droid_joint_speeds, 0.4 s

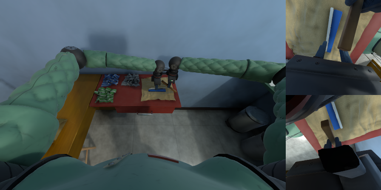R joints 81 51 -97 114 79 -80 -17, 690 -219 856, -1 0 -100, 99 -16 -1, 13. L joints 83 17 -102 98 81 -76 -7, 703 -116 825, 0 -2 -100, -100 -1 0, 42. Torso joints 682. Base. Head 0 52. Camera 140 -4 1434, 61 0 -79, 0 -100 0

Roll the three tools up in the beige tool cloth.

[-0.04, -0.14, -0.02, -0.04, -0.06, 0.01, -0.05, 0.93, 0.04, 0.21, -0.04, 0.31, -0.05, 0.00, 0.08, 0.62, -0.005, 0.000, 0.000, 0.000, 0.00, 0.00]
